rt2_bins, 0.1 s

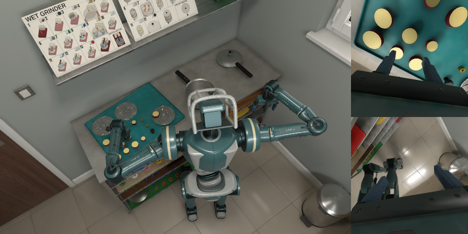R 275 -367 194, 0 0 -100, 0 -100 0, 110. L 205 508 70, 0 0 -100, 84 -54 0, 62. Base. Camera -614 140 1498, 57 2 -82, -7 -100 -7

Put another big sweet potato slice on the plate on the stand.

0 128 128 128 128 128 128 0 114 140 125 127 127 132 111 128 128 128
